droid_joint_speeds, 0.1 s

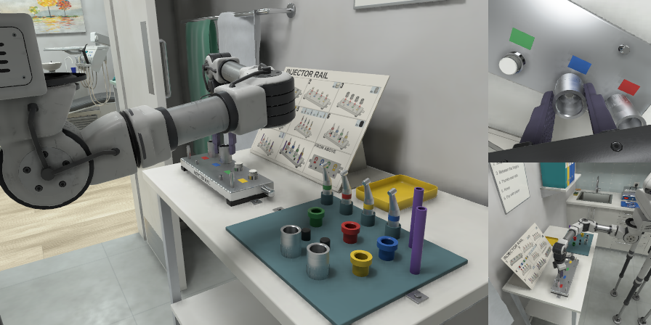R joints 11 95 -86 85 -85 95 -135, 728 305 67, 0 0 -100, -50 87 0, 34. Torso joints 611. Base. Camera 155 -544 370, 57 76 -32, 79 -61 -5

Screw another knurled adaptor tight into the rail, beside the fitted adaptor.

[0.00, 0.05, -0.06, 0.00, 0.05, -0.05, 2.05, 0.76, 0.000, 0.000, 0.000, 0.00]
